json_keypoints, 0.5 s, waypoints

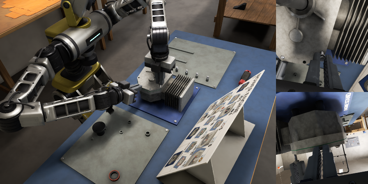R 378 -89 934, 18 91 -37, -98 20 0, 5. L 461 -45 964, 0 0 -100, 100 -2 0, 9. Base. Camera 770 -687 1577, -40 61 -68, 87 49 -7
{"right": {"points": [356.1, -198.3, 979.4, 390.2, -91.7, 934.5, 365.6, -86.8, 934.4]}, "left": {"points": [460.6, -44.9, 1083.8, 475.1, -45.2, 963.8, 446.4, -44.5, 963.8]}, "base": [0.0, 0.0, 0.000]}

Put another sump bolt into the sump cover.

{"right": {"points": [356.1, -195.5, 978.4, 390.8, -89.0, 933.3, 363.8, -83.7, 933.3]}, "left": {"points": [461.3, -44.4, 1067.8, 471.2, -44.5, 947.8, 450.9, -44.0, 947.8]}, "base": [0.2, 0.0, 0.000]}
